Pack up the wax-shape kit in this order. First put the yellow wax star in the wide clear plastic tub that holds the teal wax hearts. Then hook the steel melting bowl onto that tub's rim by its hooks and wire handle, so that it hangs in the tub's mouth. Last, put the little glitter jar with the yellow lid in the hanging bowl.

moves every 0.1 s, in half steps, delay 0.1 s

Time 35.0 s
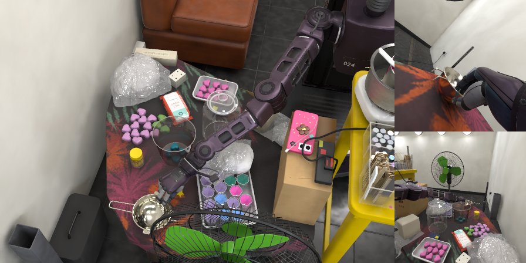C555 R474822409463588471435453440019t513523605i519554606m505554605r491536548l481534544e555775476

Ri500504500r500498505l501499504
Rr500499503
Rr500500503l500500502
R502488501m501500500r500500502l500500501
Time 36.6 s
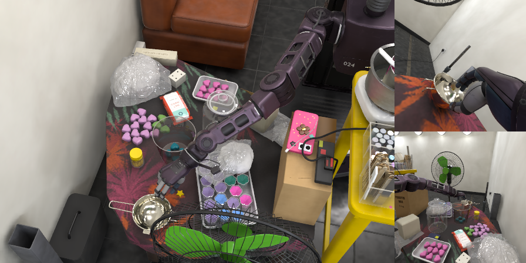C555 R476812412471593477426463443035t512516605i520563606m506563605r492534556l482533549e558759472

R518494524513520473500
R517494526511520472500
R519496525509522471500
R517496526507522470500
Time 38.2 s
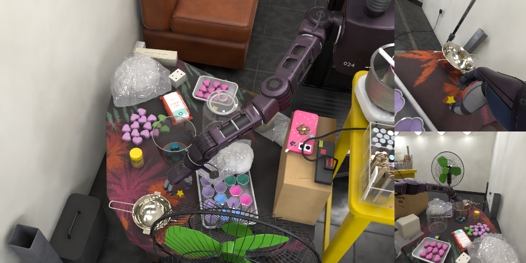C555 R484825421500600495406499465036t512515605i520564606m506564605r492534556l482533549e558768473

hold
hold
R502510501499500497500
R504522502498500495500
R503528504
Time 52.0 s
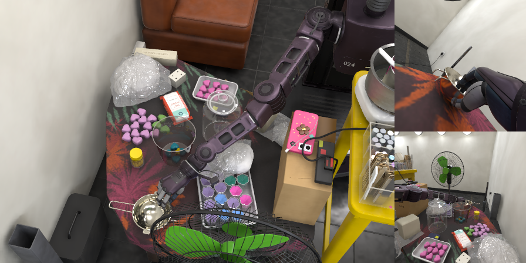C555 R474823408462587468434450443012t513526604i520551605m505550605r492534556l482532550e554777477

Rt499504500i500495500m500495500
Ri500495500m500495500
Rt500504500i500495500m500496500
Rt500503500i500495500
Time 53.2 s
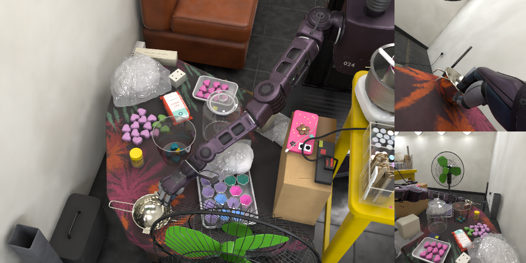C555 R474823408462587468434450443000t512531605i520543605m505543606r492534551l483532547e554777477

R502484501i500497499r500500498l500501498e496488503
R502468501e496470503
R501450503e497456501
R501440503e504448495
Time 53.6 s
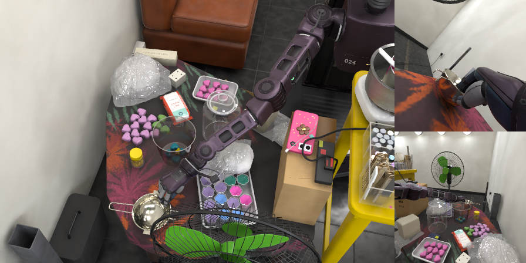C555 R474818408462587468434450443000t512531605i520544605m505543606r492534550l482533545e554771477

R502438501r500501499l500501499e504444495
R502442501e502448496
R502450501e500454500
R502452501e499456502
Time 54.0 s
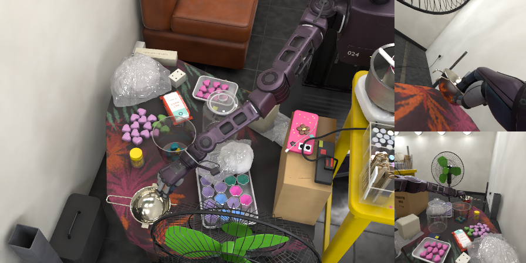C555 R474807408462587468434450443000t512531605i520544605m505543606r492535549l482534544e555761476

R502452501r499501499e497456501
R501452503e497456501
R501454503e496458505
R502464501e491466509
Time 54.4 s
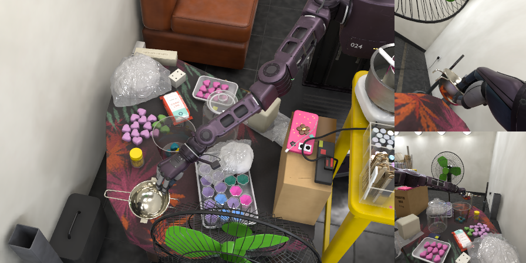C555 R474798408462587468434450443000t512531605i520544605m505543606r491535548l482534544e555752476

R502478501e493480506
R502492501e496494505
Re497502501
hold
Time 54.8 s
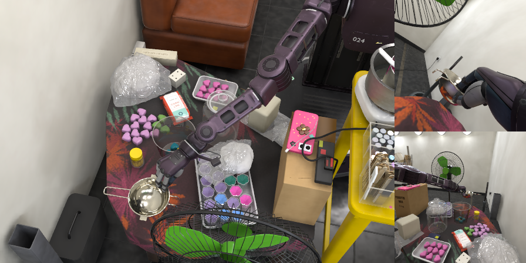C555 R474796408462587468434450443000t512531605i520544605m505543606r491535548l482534544e554749477

hold
hold
R510480520498514499500
R521460541499530497500
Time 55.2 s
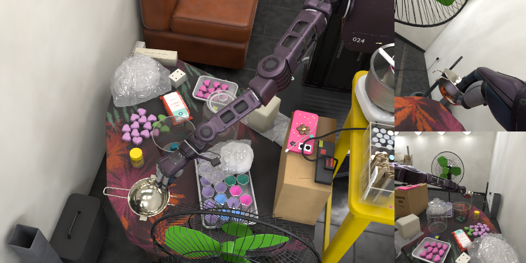C555 R474796408462587468434451444000t512531605i520544605m505543606r491535548l482534544e554749477

R530444549497538496500
R528450553500540496500
R525458551500542496500
R525466551499540497500
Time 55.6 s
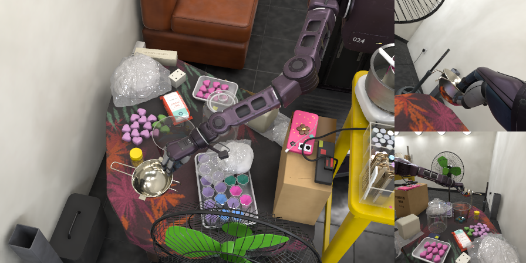C555 R479786419457588478419452466000t512531605i520544605m505543606r491535548l482534544e572736466

R524472549499540497500
R523478550500540496500
R520484547500540496500
R519488549499542497500
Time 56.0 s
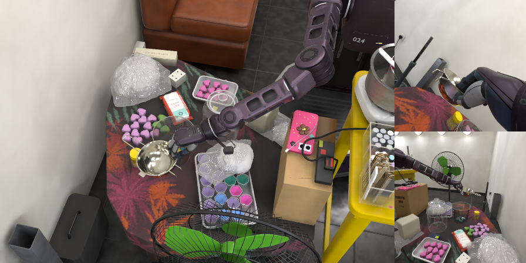C555 R483782429455589489412454490000t512531605i520544605m505543606r491535548l482534544e578725464

R517492548499542497500e496462505
R515494547499542497500
R514496546498540499500
R515498544498540499500
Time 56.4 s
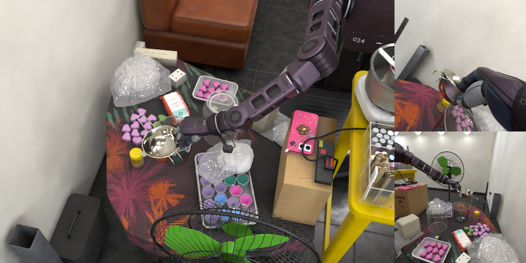C555 R486781439455589501412455515000t512531605i520544605m505543606r491535548l482534544e578720465

R516498545499540497500
R514500546499540497500
R514502546499540497500
R513506544498538499500
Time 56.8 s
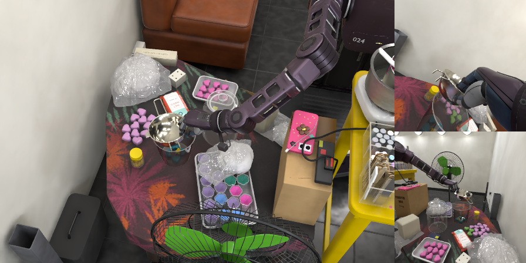C555 R489782448458590512419457539000t512531605i520544605m505543606r491535548l482534544e576718466

R511518534500530500500
R508528521500518500500
R504522511500508500500
hold
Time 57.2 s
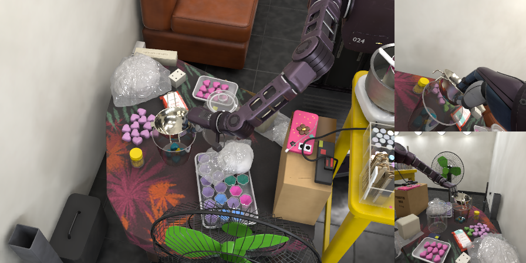C555 R490786453461590518425457551000t512531605i520544605m505543606r491535548l482534544e575722466

hold
hold
hold
R502512501
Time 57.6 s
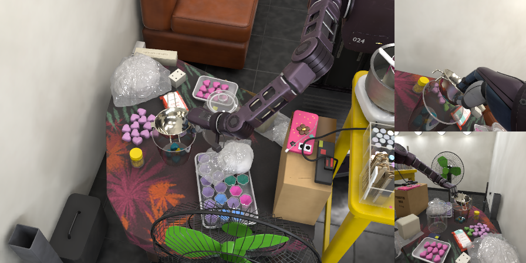C555 R490786453461590518425457551000t512531605i520544605m505543606r491535548l482534544e575722466

R502526501
R501534498
R501530498
R502526501
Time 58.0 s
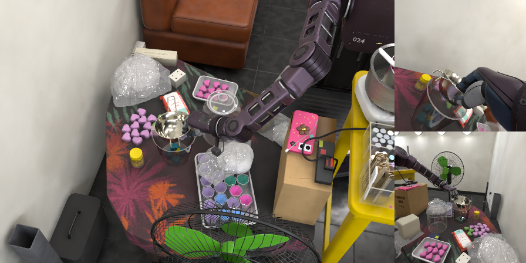C555 R490793453461590518425457551000t512531605i520544605m505543606r491535548l482534544e573727465

R502520501
R502516501
R502514501
R503512499
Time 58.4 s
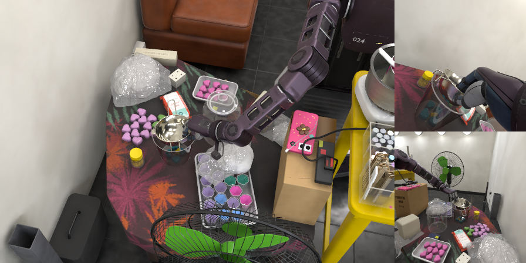C555 R490797453461590518425457551000t512531605i520544605m505543606r491535548l482534544e573730465

R503512499
R502512501
R501512503
R500506500
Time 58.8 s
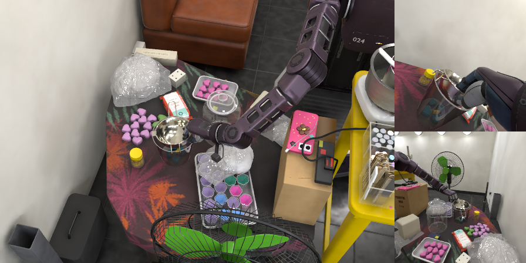C555 R490799453461590518425457551000t512531605i520544605m505543606r491535548l482534544e573732465

hold
R502498501
hold
hold
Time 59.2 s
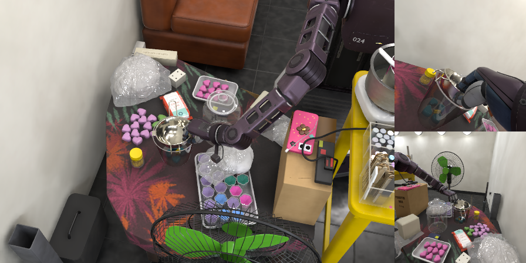C555 R490800453461590518425457551000t512531605i520544605m505543606r491535548l482534544e572733466

hold
Rt501504499i499498500m500497499
R500498500t501500500i500499500m500499500
R499498502t500498500i500502500m500502500
Rt500496500i500503499m500505500
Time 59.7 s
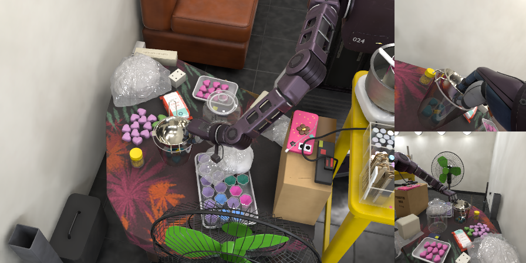C555 R490800453461590518425457551002t512529605i521544606m505543606r491535548l482534544e572733466

hold
R502498501
Rt500498500
Rt500498500
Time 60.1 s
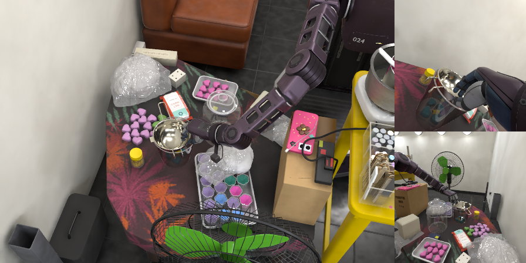C555 R490800453461590518425457551008t512527605i521548605m505548606r491535548l482534544e572733466

Ri500501500
Rt500498500
R499498502t500497500
hold
R498498504
hold
